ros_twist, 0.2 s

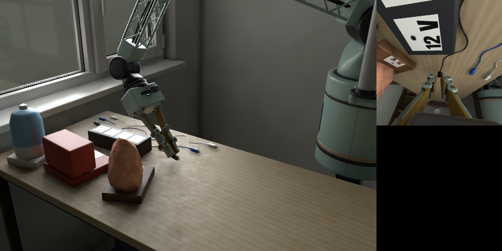R 512 500 53, -69 12 -71, -15 -99 -1, 12. Base. Camera -177 1412 643, 51 -76 -40, -83 -56 1

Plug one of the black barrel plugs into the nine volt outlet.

twist: {linear: {x: 0.136, y: -0.125, z: 0.111}, angular: {x: -0.12, y: -0.96, z: 0.53}}
gripper: {position: 0.007}
cmd_vel: {linear: {x: 0.000, y: 0.000}, angular: {z: 0.00}}
